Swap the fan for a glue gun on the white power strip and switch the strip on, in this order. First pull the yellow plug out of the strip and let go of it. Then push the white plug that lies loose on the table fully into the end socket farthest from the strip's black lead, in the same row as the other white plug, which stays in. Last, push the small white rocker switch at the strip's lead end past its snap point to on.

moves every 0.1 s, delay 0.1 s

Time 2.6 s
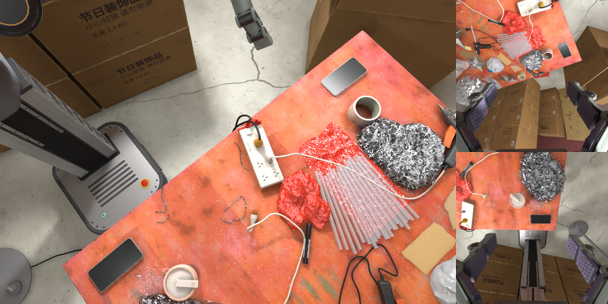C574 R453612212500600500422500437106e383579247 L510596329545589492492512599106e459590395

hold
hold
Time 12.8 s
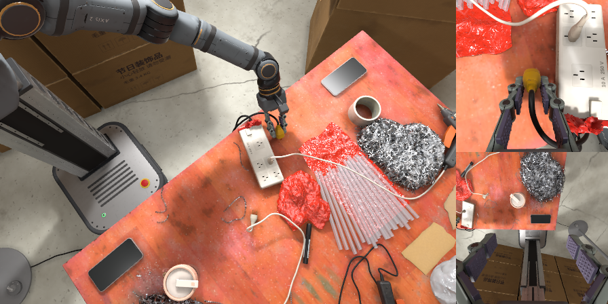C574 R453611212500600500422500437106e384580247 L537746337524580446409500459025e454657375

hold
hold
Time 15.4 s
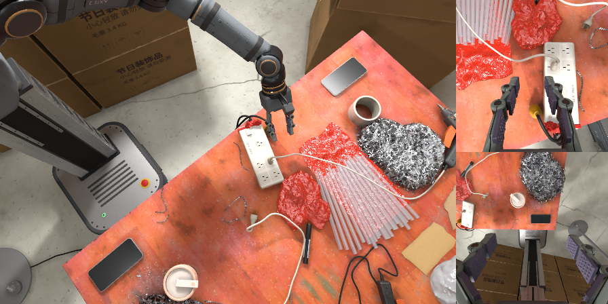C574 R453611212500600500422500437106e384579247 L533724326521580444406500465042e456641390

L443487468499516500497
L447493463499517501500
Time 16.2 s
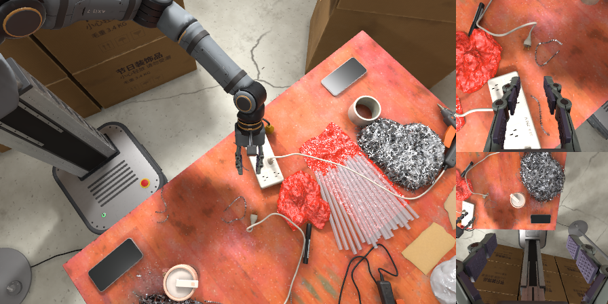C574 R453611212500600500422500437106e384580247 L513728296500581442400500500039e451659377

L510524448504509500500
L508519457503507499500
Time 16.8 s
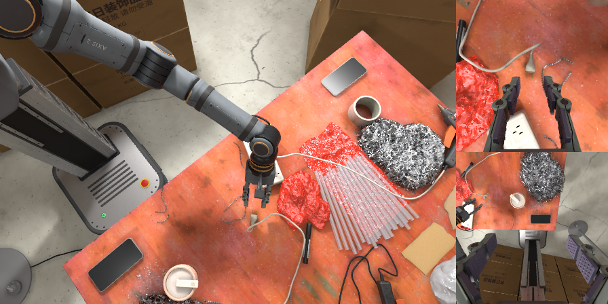C574 R453611211500600500422500437106e384579247 L517736278494584446401499510039e453666349

L499499501
hold
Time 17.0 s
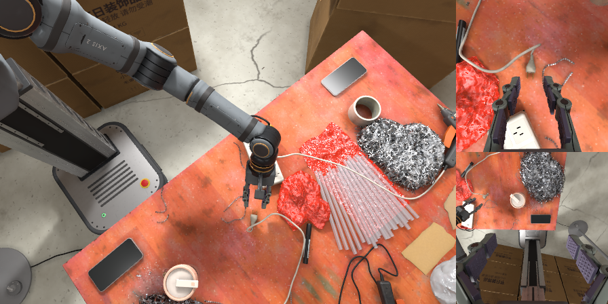C574 R453611212500600500422500437106e384579247 L517736278494584446401500510039e453666349

hold
hold
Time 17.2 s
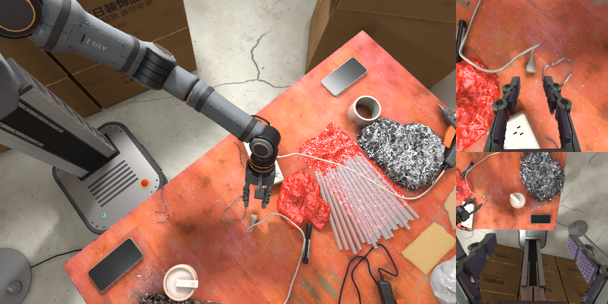C574 R453611212500600500422500437106e384579247 L517736278494584446401500510039e453666349

hold
hold
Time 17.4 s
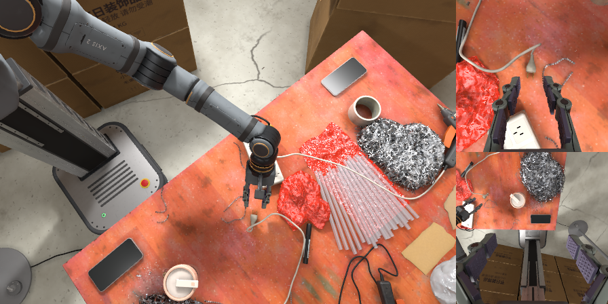C574 R453611211500600500422500437106e384579247 L517736278494584446401500510039e453666349

L499499501
hold
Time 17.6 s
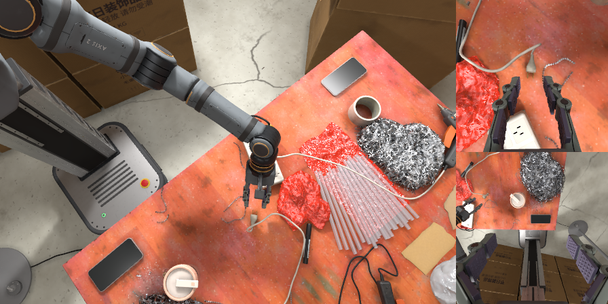C574 R453611212500600500422500437106e384579247 L517736278494584446401500510039e453666349

hold
hold
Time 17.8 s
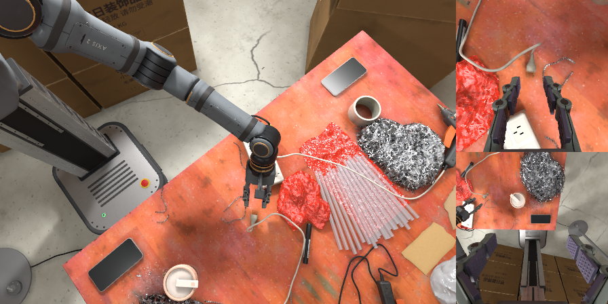C574 R453611212500600500422500437106e384579247 L517736278494584446401500510039e453666349

L498505495500500500496
L498511489500500500493
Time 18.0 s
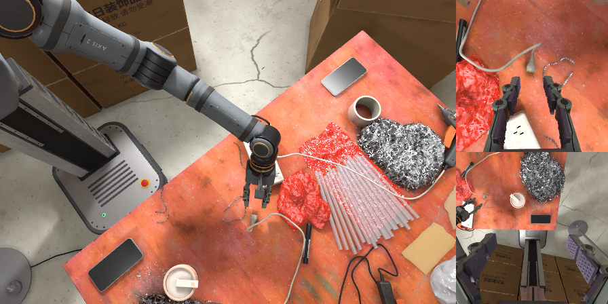C574 R453611212500600500422500437106e384579247 L517737278494584446401500510039e453666349

L498518484500499500500
L498519482
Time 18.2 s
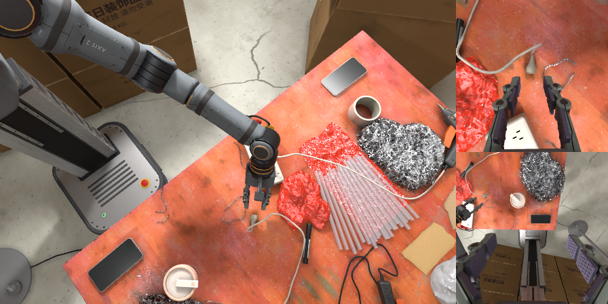C574 R453611212500600500422500437106e384579247 L517740275494584446400500510032e453666345

L498517484500499500500
L498513487
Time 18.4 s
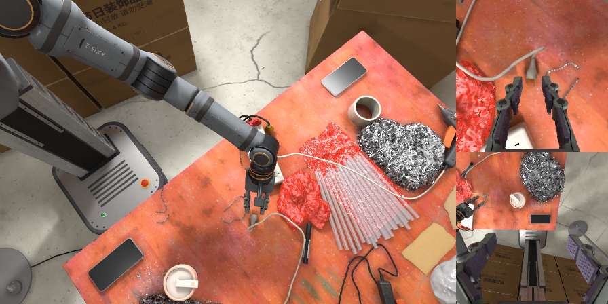C574 R453611211500600500422500437106e384579247 L517744272494584446400499509032e454665340

L497510489
L497508490
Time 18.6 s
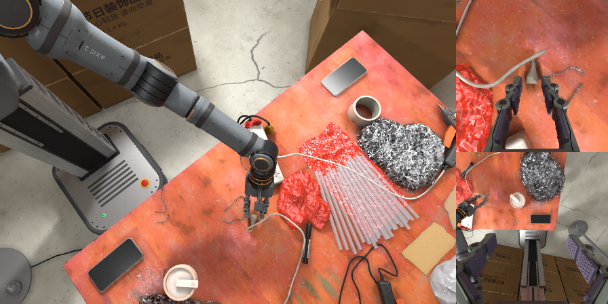C574 R454611211500600500422500437106e384579247 L517746270494584446400499509032e454664336

L497505493
hold
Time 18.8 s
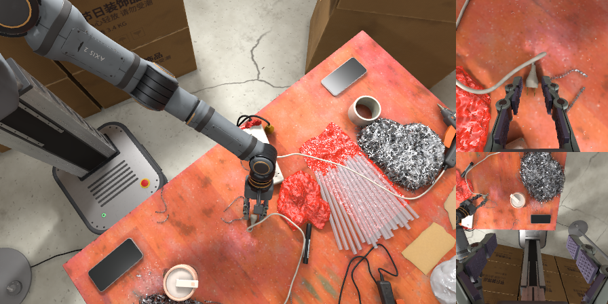C574 R453611212500600500422500437106e384579247 L517747269494584446400499509032e455663334

hold
hold
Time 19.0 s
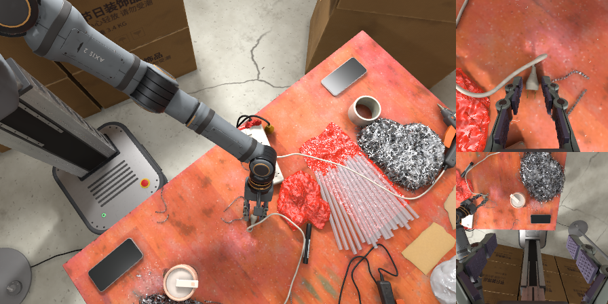C574 R453611211500600500422500437106e384579247 L517747268494584446400499509032e455663333

hold
hold
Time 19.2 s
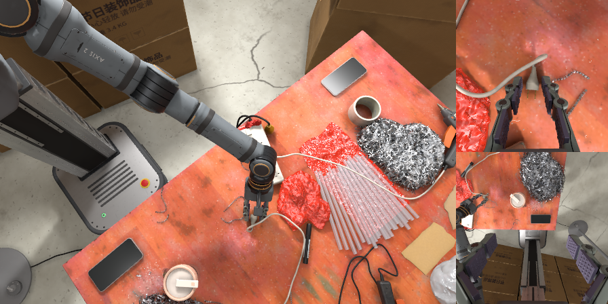C574 R453611212500600500422500437106e384579247 L517747269495584446400499509032e455663333

hold
L497498500
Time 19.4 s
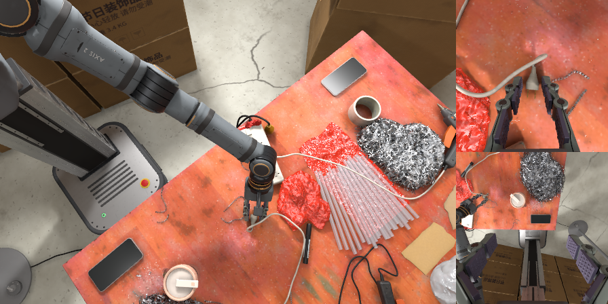C574 R453611212500600500422500437106e384579247 L517747269495584446400499509032e455663333

hold
hold
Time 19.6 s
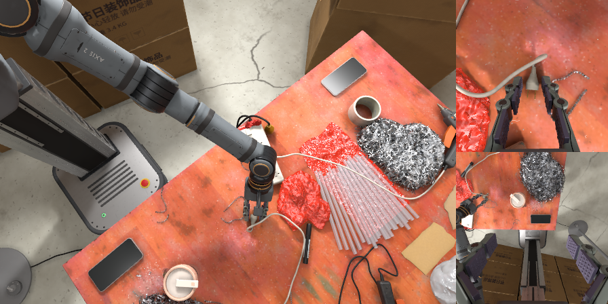C574 R453611211500600500422500437106e384579247 L517748268494584446400499509032e455663333

hold
L498497501500500500487
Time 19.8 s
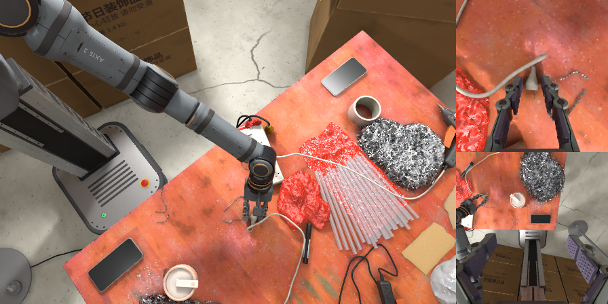C574 R453611211500600500422500437106e384579247 L517747268495584446400499509032e455663333

hold
hold
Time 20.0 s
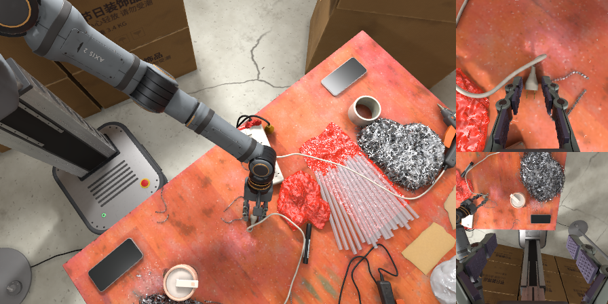C574 R453611211500600500422500437106e384579247 L517747269494584446400499509031e455663334

hold
hold
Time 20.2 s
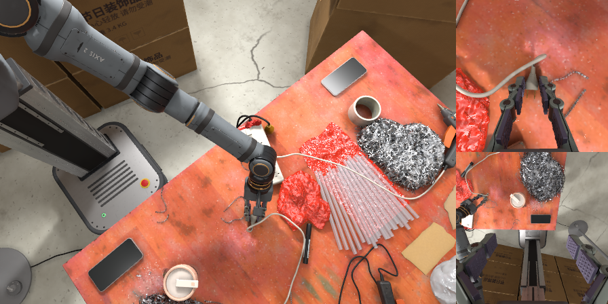C574 R453611211500600500422500437106e384579247 L517747269494584446400499509022e455663334

hold
hold
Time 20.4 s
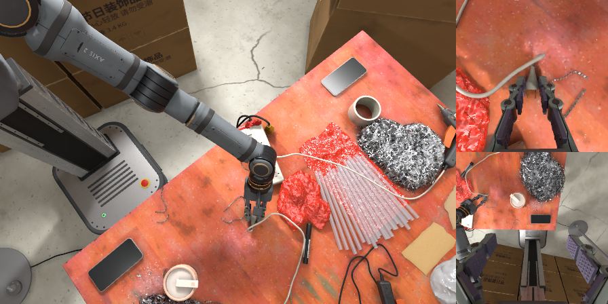C574 R453611211500600500422500437106e384579247 L517747269494584446400499509022e455663334

L498498500500500499496
hold
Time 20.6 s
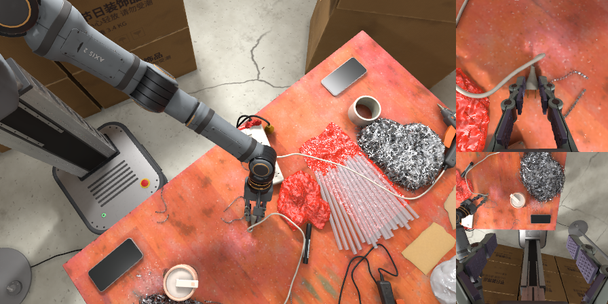C574 R453611211500600500422500437106e384579247 L517747269494584446400499509022e455663334

hold
hold
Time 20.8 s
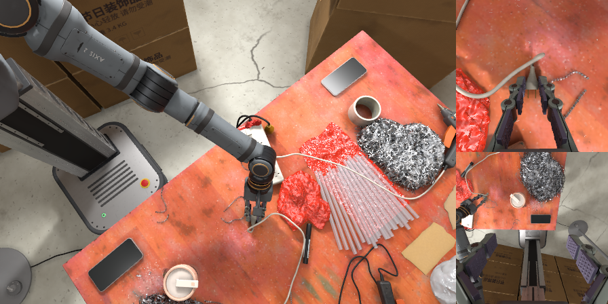C574 R453611211500600500422500437106e384579247 L517747268495584446400500509021e454663334

hold
hold
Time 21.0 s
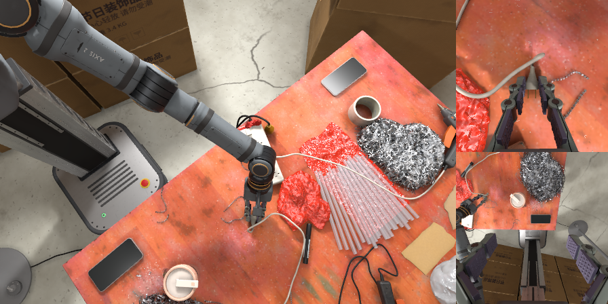C574 R453611211500600500422500437106e384579247 L517747268495584446400500509021e454663334

L494491509502506500500
L489485518505512499500
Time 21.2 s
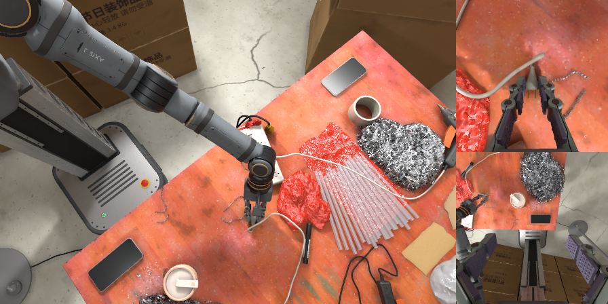C574 R454611211500600500422500437106e384579247 L516746269493584447401500512021e454664334

L485483527511519496500
L483486529515523493500
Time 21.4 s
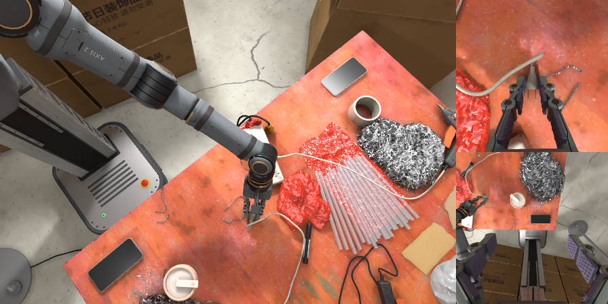C574 R454611211500600500422500437106e384579247 L514744273491587451402501520021e453665339

L482491528518526491500
L482495527519527489500
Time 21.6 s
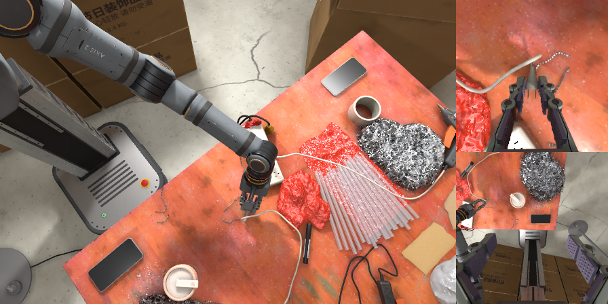C574 R453611212500600500422500437106e384579247 L511742278489592461406503534021e451667342

L482497527520527489500
L483497527521527488500
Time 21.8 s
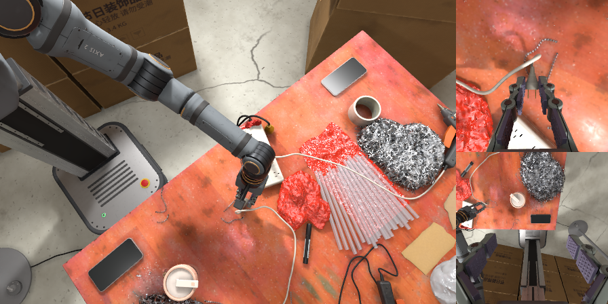C574 R453611211500600500422500437106e384579247 L509742282490596473413505549021e449669344

L483497527521526488500
L484498525521526487500
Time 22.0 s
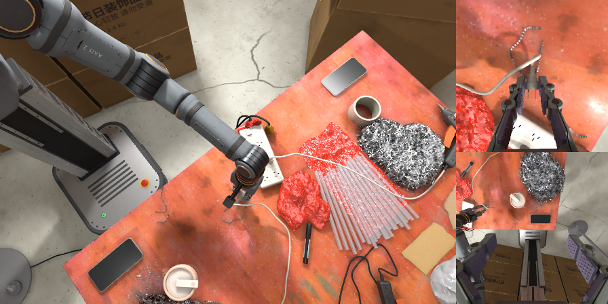C574 R453611211500600500422500437106e384579247 L506742287494599486422504562021e446671345

L485501522519524486500
L487505517517523484500
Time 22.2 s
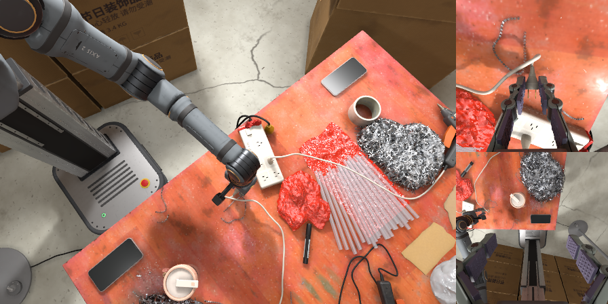C574 R453611212500600500422500437106e384579247 L504742291501600498432502573021e443673346

L489508513515521482500
L490511510514520481500
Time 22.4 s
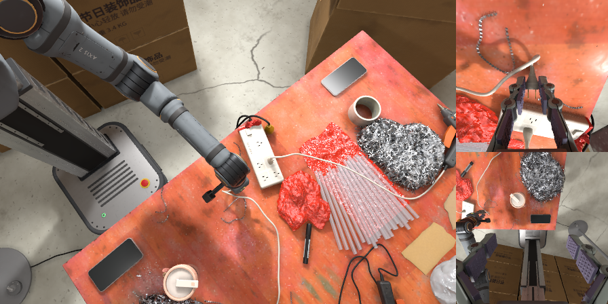C574 R453611212500600500422500437106e384579247 L502743293511599506442502581021e438675346

L491512509514518480500
L492513508513516480500
